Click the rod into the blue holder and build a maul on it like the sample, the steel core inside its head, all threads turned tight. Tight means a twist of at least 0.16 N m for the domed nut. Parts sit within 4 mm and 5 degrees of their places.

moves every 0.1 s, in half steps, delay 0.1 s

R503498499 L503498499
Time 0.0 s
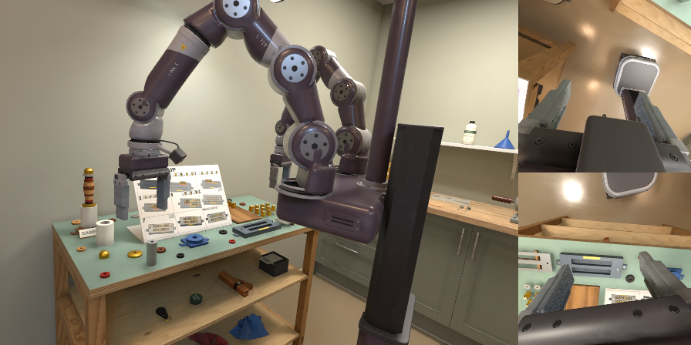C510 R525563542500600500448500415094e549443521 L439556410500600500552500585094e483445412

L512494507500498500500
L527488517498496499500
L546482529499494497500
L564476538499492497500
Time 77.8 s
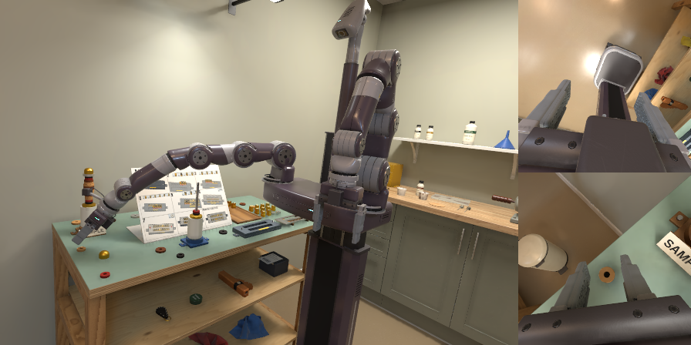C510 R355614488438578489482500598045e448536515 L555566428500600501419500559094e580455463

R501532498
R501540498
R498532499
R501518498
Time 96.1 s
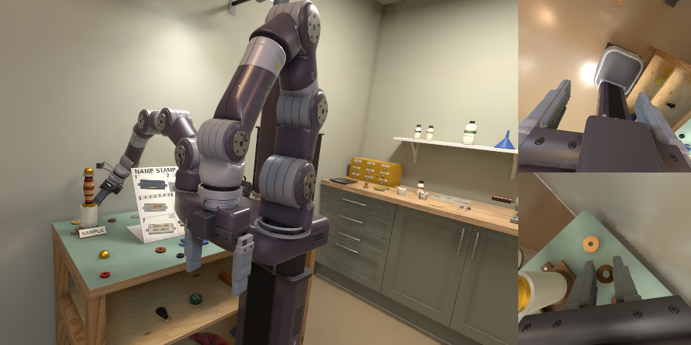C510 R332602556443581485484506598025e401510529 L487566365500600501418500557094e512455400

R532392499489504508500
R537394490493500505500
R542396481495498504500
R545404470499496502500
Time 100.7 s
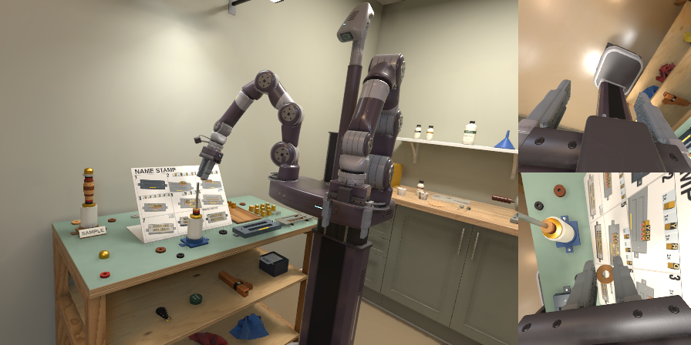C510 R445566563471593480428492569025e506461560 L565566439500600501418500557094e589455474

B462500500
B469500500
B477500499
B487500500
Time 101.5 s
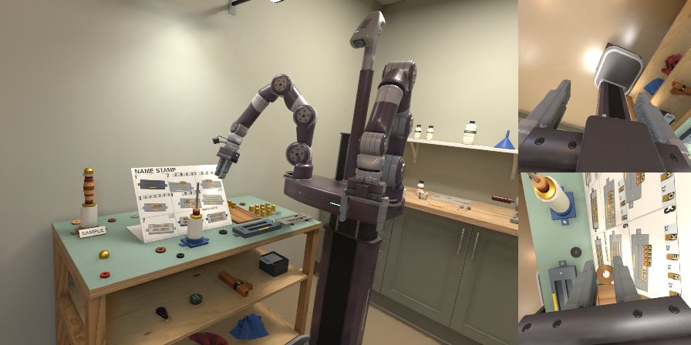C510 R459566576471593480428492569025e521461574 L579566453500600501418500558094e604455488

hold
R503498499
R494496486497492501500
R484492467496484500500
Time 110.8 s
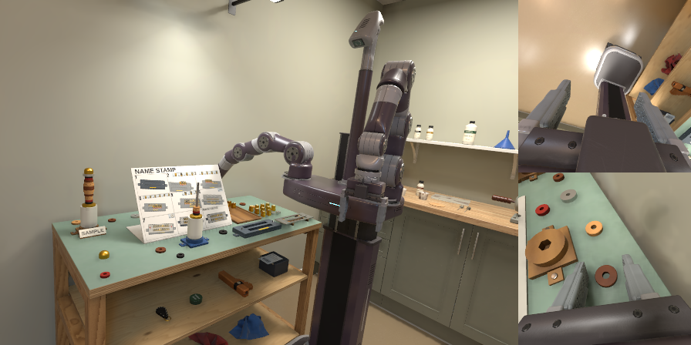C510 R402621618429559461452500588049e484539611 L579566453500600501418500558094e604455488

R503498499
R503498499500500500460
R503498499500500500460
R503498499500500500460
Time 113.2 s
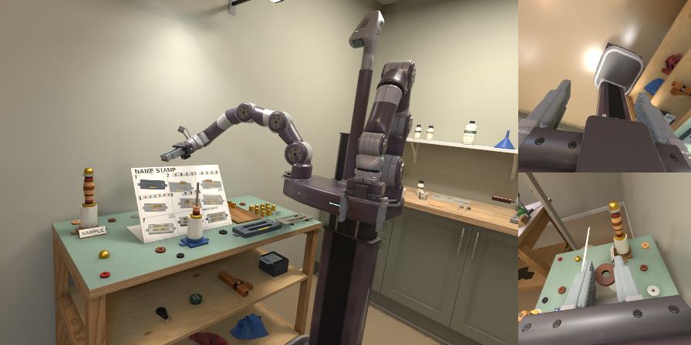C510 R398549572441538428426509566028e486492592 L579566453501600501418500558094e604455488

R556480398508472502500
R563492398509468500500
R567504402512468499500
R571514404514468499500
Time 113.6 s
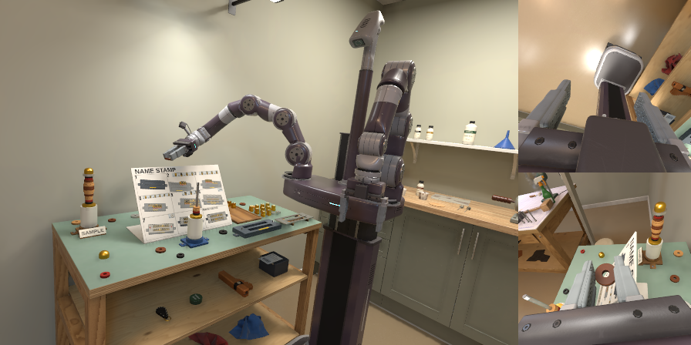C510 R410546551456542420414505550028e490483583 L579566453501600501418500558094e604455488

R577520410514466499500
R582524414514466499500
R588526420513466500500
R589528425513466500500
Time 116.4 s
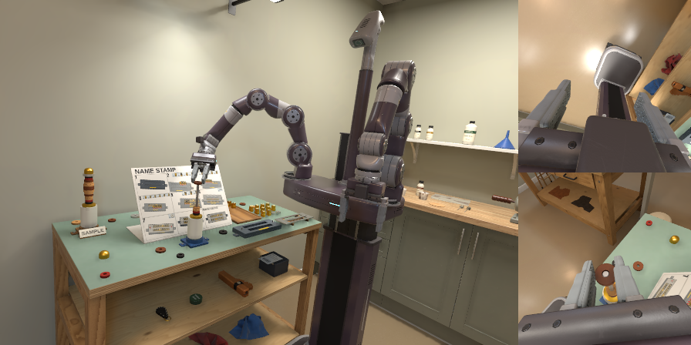C510 R447562522498559419400500502028e496478568 L579566453500600501418500558094e604455488

R502562501
R502570501
R502568501
R502558501
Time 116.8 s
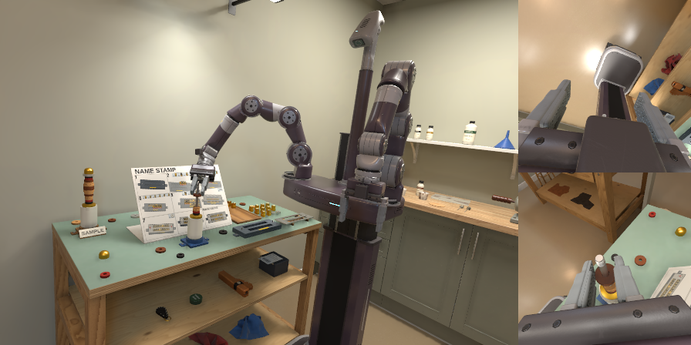C510 R447575522499558419400500502028e491485569 L579566453500600501418500558094e604455488

R502542501
R502528501500502500518
R504512502
hold
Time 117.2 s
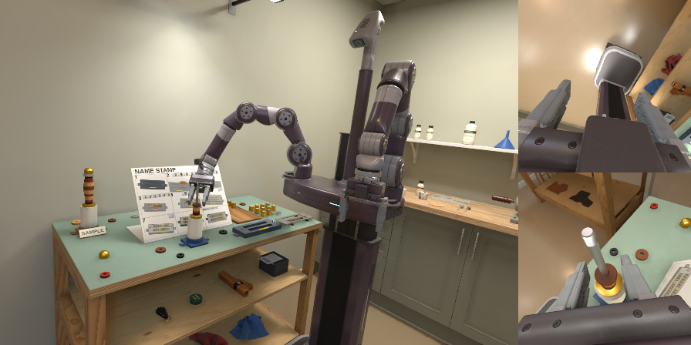C510 R447584523498558419400500503046e487492569 L579566453500600501418500558094e604455488

R503498499
R502496501
R502484517
R506470540500498500504
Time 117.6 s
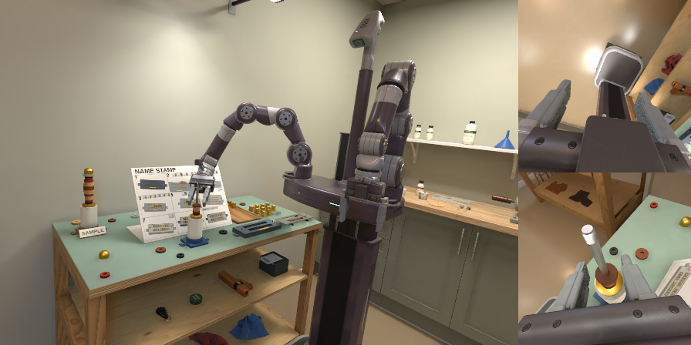C510 R447584523498558419400500503046e487493569 L579566453500600501418500558094e604455488

R518462559500494500500
R531458573498490499500
R546458581497486496500
R558460587497484496500
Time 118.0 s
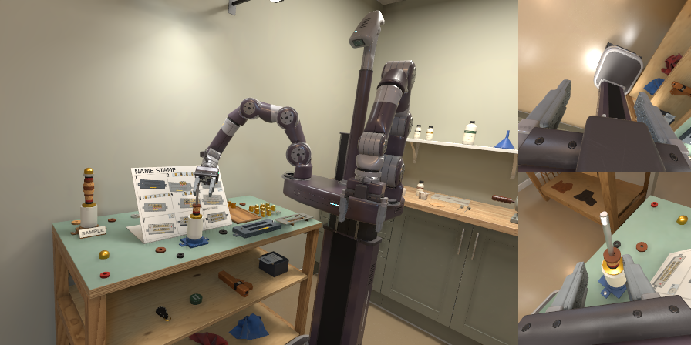C510 R451576536502558418400500498050e490488575 L579566453500600501418500558094e604455488

R561464586498484495500
R562466587497486492500
R562468589497488492500
R561470591498492490500
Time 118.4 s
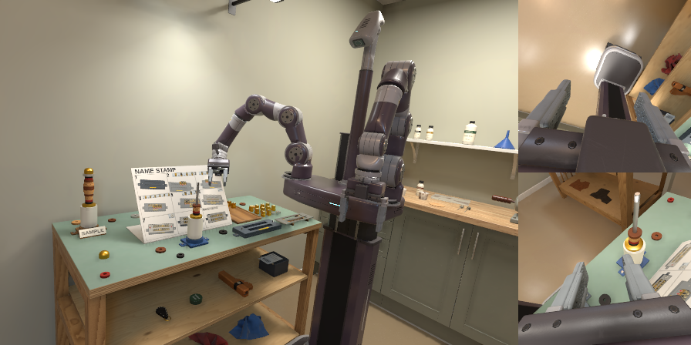C510 R463568555511556418401504489050e496483585 L579566453500600501418500558094e604455488

R556472591498494490500
R555476592498498490500
R552480595498502490500
R549486596500504491500
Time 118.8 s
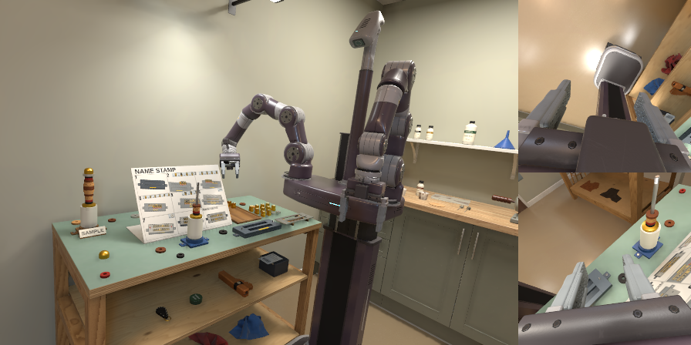C510 R474563575516554417401510488050e502481595 L579566453500600501418500558094e604455488

R545494599500506491500
R542500601501510494500
R537510601505514496500
R534518599506514497500
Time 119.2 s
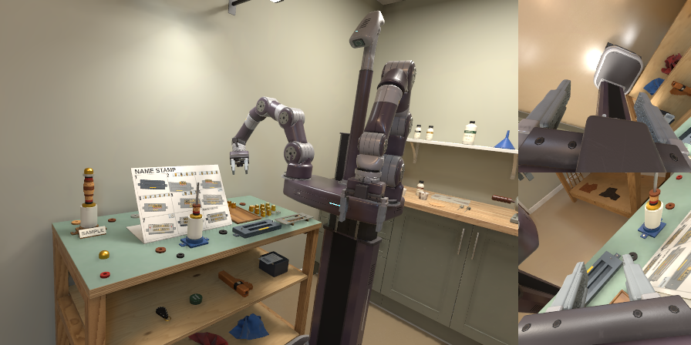C510 R483562596512554416401514495050e508483607 L579566453500600501418500558094e604455488

R529530599507516499500
R526540597509516500500
R525548594511516501500
R521556593512516502500
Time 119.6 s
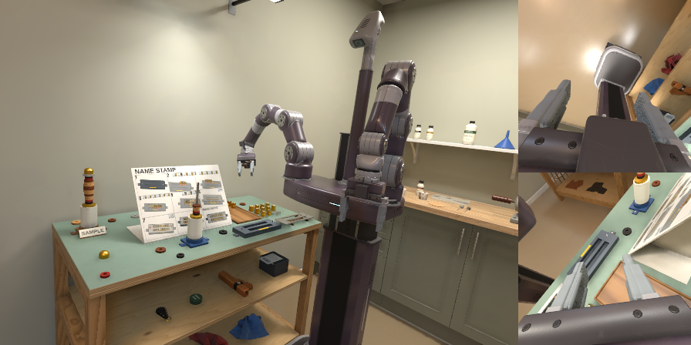C510 R489569617503557418401515507050e513489619 L579566453500600501418500558094e604455488

R521564588513516505500
R520570583515514506500
R520576578516512504500
R519582576518512505500
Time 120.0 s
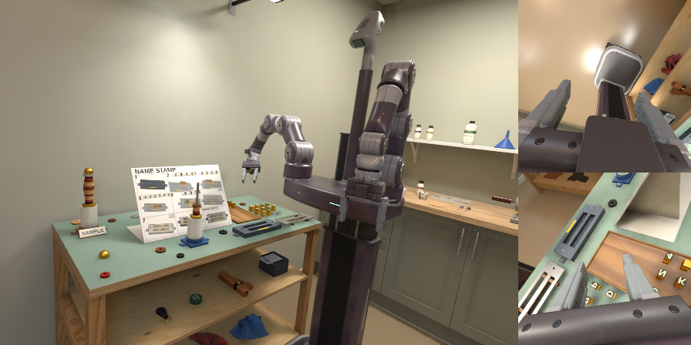C510 R493583636492564424402511519050e518501629 L579566453500600501418500558094e604455488

R519586571520510506500
R520588565520508506500
R518586555518506505500
R514578546518504505500
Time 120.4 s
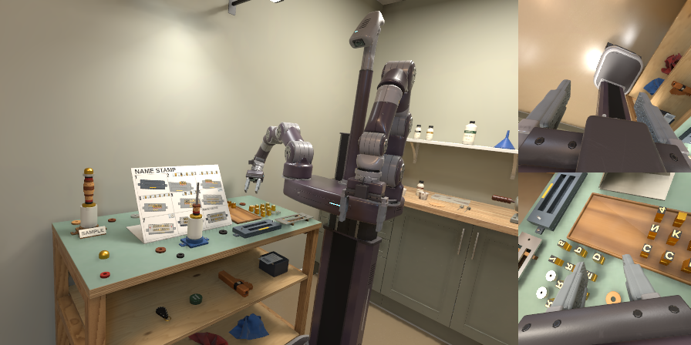C510 R497601650485572432404505526050e523516637 L579566453500600501418500558094e604455488

R511562535517504502500
R508546523512502502500
R504524509
R501508503
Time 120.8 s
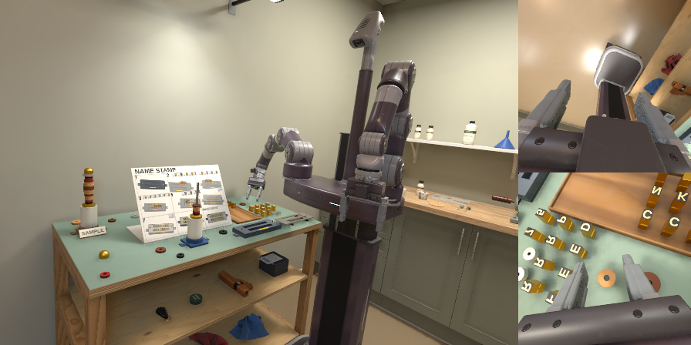C510 R499613657482577438404500528050e525526640 L579566453500600501418500558094e604455488

hold
hold
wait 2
R500498496
R498498495
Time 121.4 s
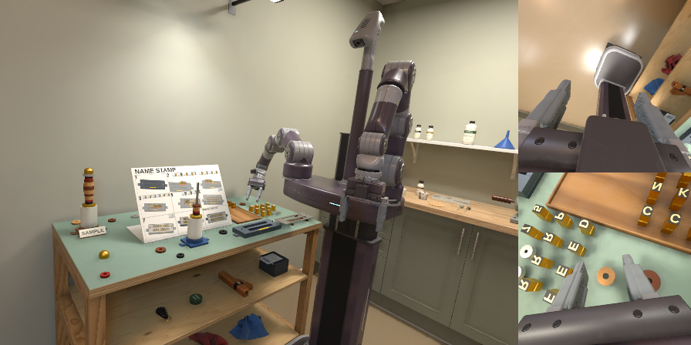C510 R499613658482577439404500528050e525527640 L579566453500600501418500558094e604455488

hold
hold
hold
R502518496
R504536497
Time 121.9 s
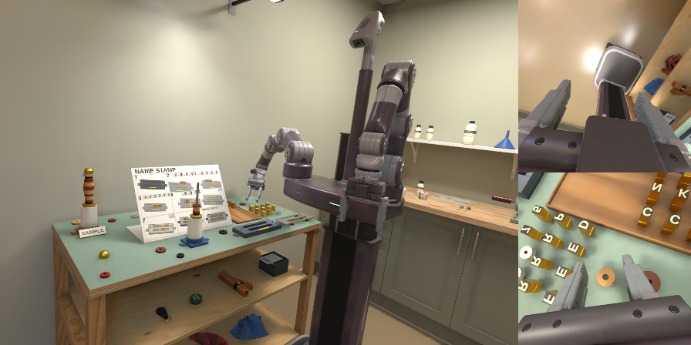C510 R499613657482577439404500528050e525527639 L579566453500600501418500558094e604455488

R505540498
R504534500
R504520497
hold
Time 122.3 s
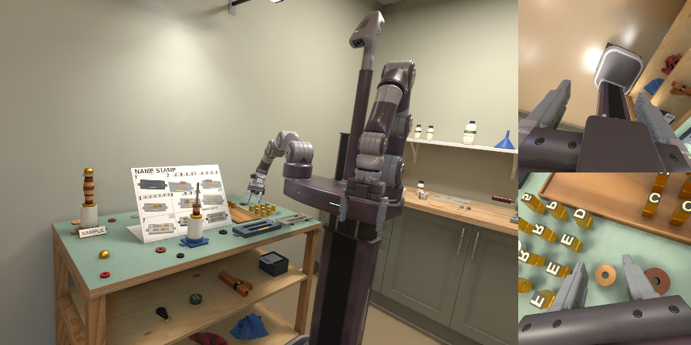C510 R500621657482577439404500528050e525535640 L579566453500600501418500558094e604455488

hold
R499498497502500501460
R499500497502500501460
R501498498500500500469
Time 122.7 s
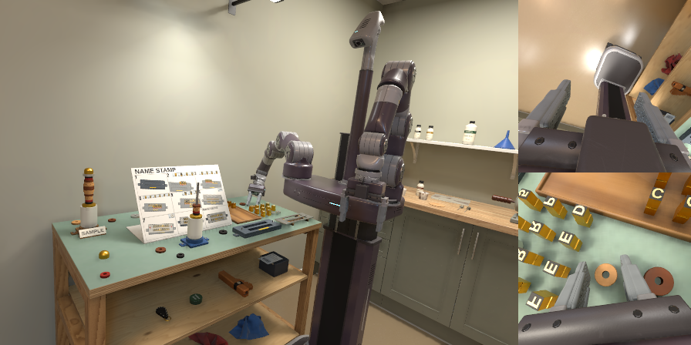C510 R500622657482577439404500528030e526535640 L579566453500600501418500558094e604455488

R501498498
R499496497
R498476495
R496456486498500499500
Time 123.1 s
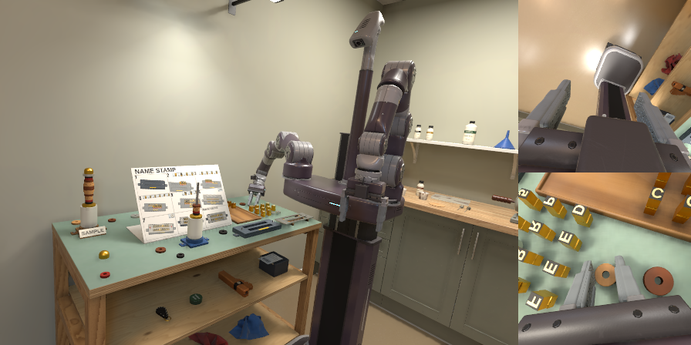C510 R500622657482577439404500528030e526535640 L579566453500600501418500558094e604455488

R486442466490498497500
R474436441480496496500
R465430425473494495500
R462426417472494494500
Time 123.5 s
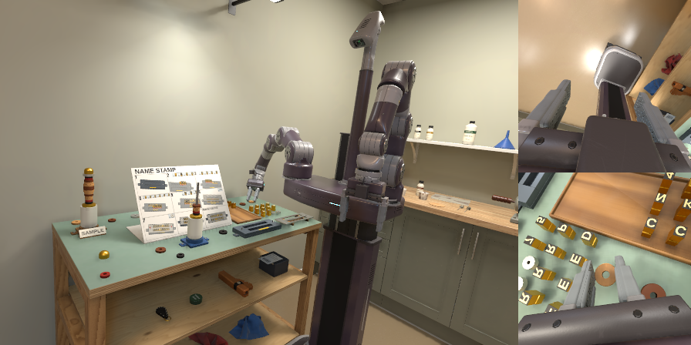C510 R497612651484574434404503527030e523525638 L579566453500600501418500557094e604455488

R463424415473494495500
R465420416476492494500
R465418421478492495500
R465416421480494494500
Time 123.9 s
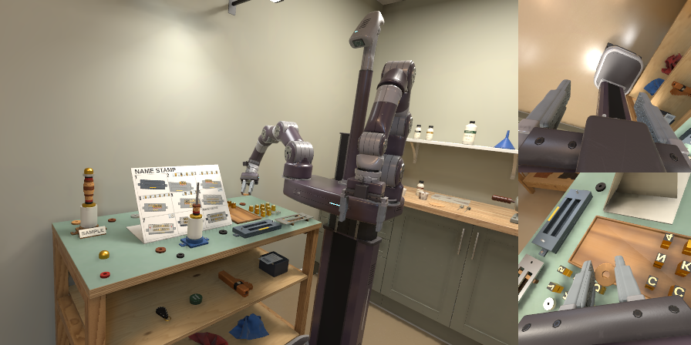C510 R490596634490562422403512522030e516514633 L579566453500600500418500558094e604455488

R464416422482494495500
R463418424485494494500
R463420424488494496500
R461422423492494498500
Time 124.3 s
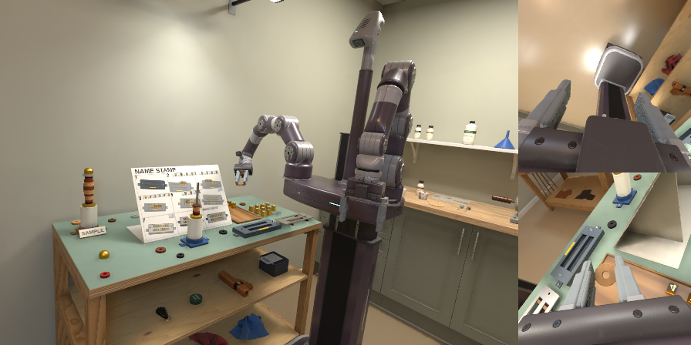C510 R482580618496553415403518516030e510501625 L579566453500600501418500558094e604455488

R460424422496492498500
R458428421500492500500
R456436420504492502500
R454442417506492506500
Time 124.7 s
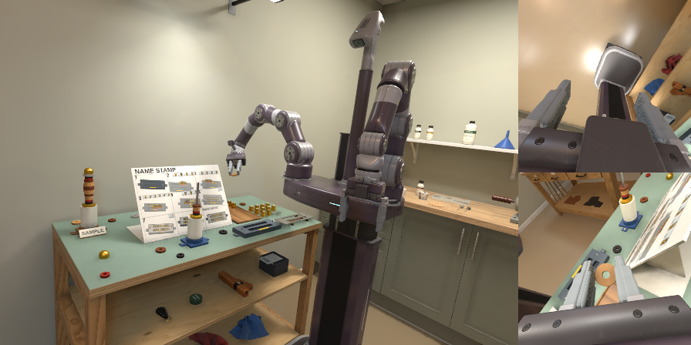C510 R473565602501551414402519510030e506489613 L579566453500600501418500558094e604455488

R451450413510490507500
R451456413511490508500
R450466410513490509500
R453474405513490509500
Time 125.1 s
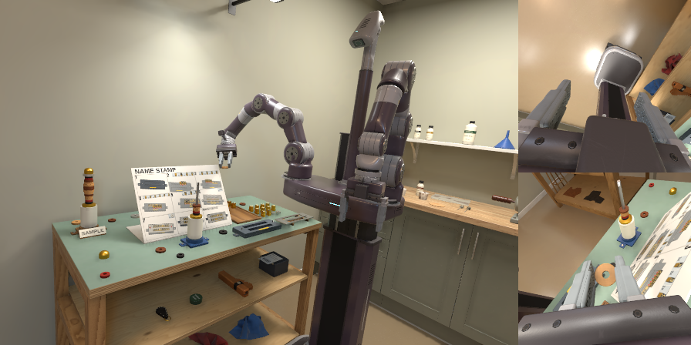C510 R463554585505558418401514504030e503479599 L579566453500600501418500558094e604455488

R455480401513490509500
R458486399513490509500
R464494397512488511500
R469500396512488511500
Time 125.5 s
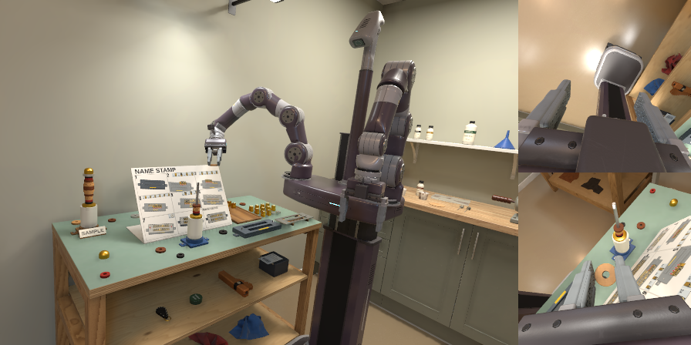C510 R453550564508566425400508497030e501474586 L579566453500600501418500558094e604455488

R476508395511488510500
R484512394510488507500
R492516392510488507500
R500518394510488507500
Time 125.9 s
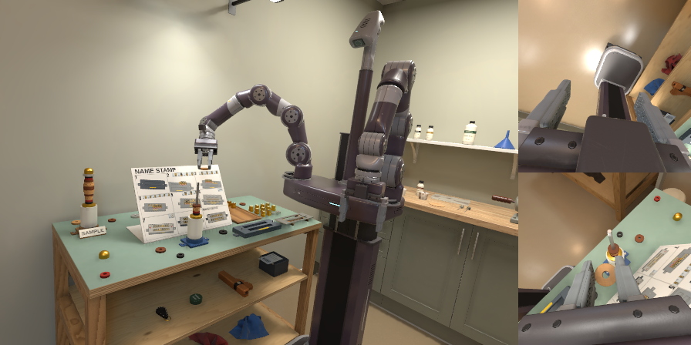C510 R448552542510573432401503488030e499473574 L579566453500600501418500558094e604455488

R507520402506488506500
R512520413505490503500
R512516434505492503500
R511512454504494502500
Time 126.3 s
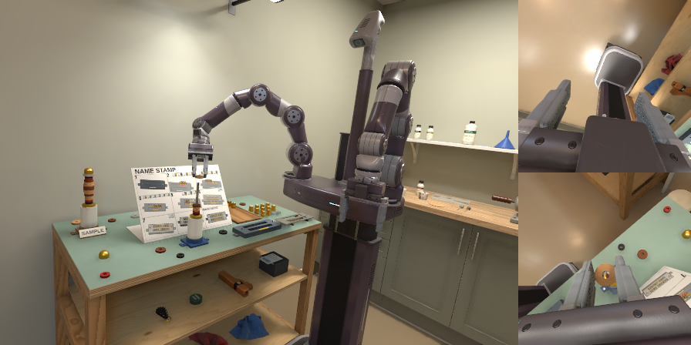C510 R448557522514577437402501480030e497474563 L579566453500600501418500558094e604455488

R507506474
hold
hold
hold
